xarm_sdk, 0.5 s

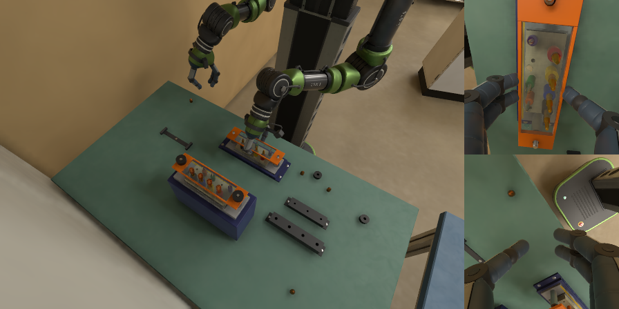R 297 -242 127, 0 0 -100, -86 51 0, 30, tips 0 -24 146, 12 23 147, -12 23 147. L 401 48 76, -4 -2 -100, 100 -2 -4, 49, tips 0 32 145, 12 -33 147, -12 -33 146. Base. Camera 825 255 763, -43 -31 -85, -56 83 -2
right.set_servo_cartesian([296.8, -241.6, 127.0, 180.0, 0.1, -120.6])
right.set_gripper_position(200)
right.move_thumb(0.0, -23.8, 145.5)
right.move_index(11.5, 22.9, 147.0)
right.move_middle(-11.5, 23.2, 146.9)
left.set_servo_cartesian([401.2, 47.6, 75.6, -177.9, 0.9, 89.2])
left.set_gripper_position(327)
left.move_thumb(0.0, 32.4, 144.8)
left.move_index(11.5, -33.3, 146.7)
left.move_middle(-11.5, -33.2, 146.5)
base.move(0.0, 0.0, 0.0)

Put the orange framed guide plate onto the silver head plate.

right.set_servo_cartesian([296.6, -241.4, 127.1, 180.0, 0.1, -120.6])
right.set_gripper_position(204)
right.move_thumb(0.0, -24.5, 145.4)
right.move_index(11.5, 22.7, 147.0)
right.move_middle(-11.5, 24.0, 146.8)
left.set_servo_cartesian([401.3, 48.2, 68.3, -178.0, 1.0, 89.2])
left.set_gripper_position(228)
left.move_thumb(0.0, 17.8, 140.7)
left.move_index(11.5, -19.5, 143.8)
left.move_middle(-11.5, -19.5, 143.6)
